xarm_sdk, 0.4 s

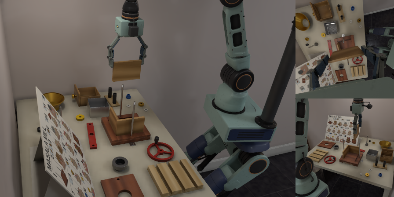R 500 -45 300, -1 1 -100, -96 -28 0, 119. Camera 648 1057 783, -19 -85 -50, -98 16 11
arm.set_servo_cartesian([500.3, -44.6, 300.2, 179.8, 0.4, -73.5])
arm.set_gripper_position(732)

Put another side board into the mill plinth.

arm.set_servo_cartesian([504.9, -57.1, 219.8, 180.0, 0.1, -76.6])
arm.set_gripper_position(665)
